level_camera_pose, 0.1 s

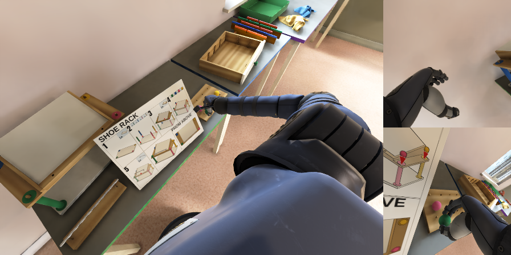R 86 700 573, -2 99 12, -18 -12 97, 25, tips 15 26 124, 24 65 125, 6 66 125, -10 40 59, -21 40 54. L -637 458 -121, -53 77 37, 63 64 -44, 78, tips 15 -1 124, 21 -93 126, 4 -93 125, -12 -94 122, -28 -95 107. Base. Head -40 56. Camera 765, 0 83 55, 100 0 0
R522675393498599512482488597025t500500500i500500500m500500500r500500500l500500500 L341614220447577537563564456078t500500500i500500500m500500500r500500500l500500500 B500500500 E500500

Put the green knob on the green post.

R522675393498599512482488598010t501512497i499495499m500493498r500500499l500501498 L341614220447577537563564456077m500501500l500500501
